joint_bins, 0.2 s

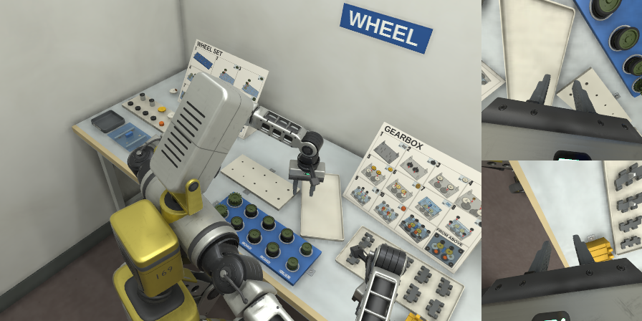R joints 130 94 -116 120 -86 103 -66, 312 -413 121, 0 0 -100, 100 5 0, 44. L joints 106 6 -109 75 111 -78 111, 477 -12 88, 0 0 -100, -72 69 0, 44. Torso joints 320. Base. Camera -215 -588 1045, 44 59 -68, 80 -60 0

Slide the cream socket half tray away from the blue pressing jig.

128 128 128 128 128 128 128 101 121 131 125 120 124 130 118 101 128 128 128 128
